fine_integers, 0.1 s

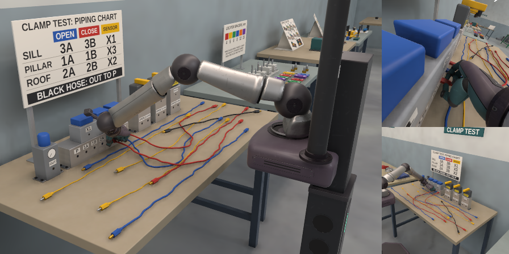R 753 72 24, 43 -15 -89, 6 -98 19, 1, tips 16 36 105, 18 59 108, 6 45 63, -10 43 56, -22 42 51. Base. Camera -234 1180 671, 46 -81 -37, -87 -50 2
75286,7219,2427,28907,1515,6380,112,1601,3604,10451,1819,5887,10774,636,4543,6265,-1014,4327,5591,-2170,4218,5106,0,0,0

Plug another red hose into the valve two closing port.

75509,7232,2402,28919,1619,6388,247,1601,3404,10451,1819,6087,10774,639,4534,6199,-1030,4336,5561,-2157,4136,5099,-2,1,0
